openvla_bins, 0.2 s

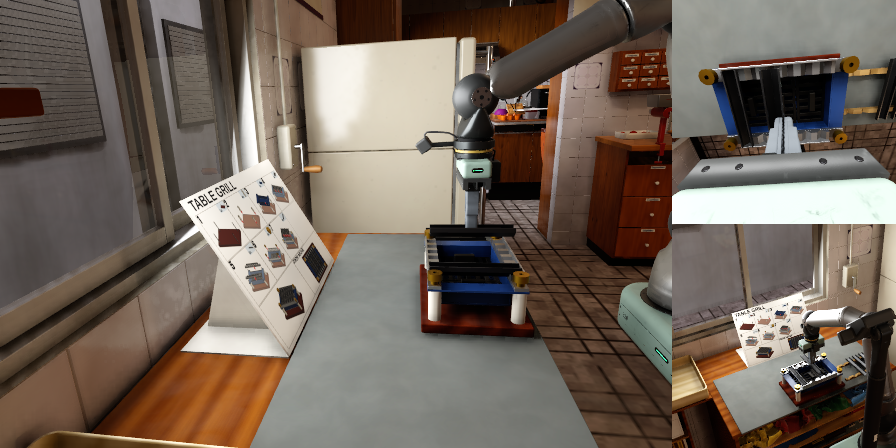R 251 -4 813, 5 96 29, 16 -29 94, 2. Base. Camera 410, -5 -96 -29

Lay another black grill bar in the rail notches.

124 142 109 128 128 128 1 128 128 128
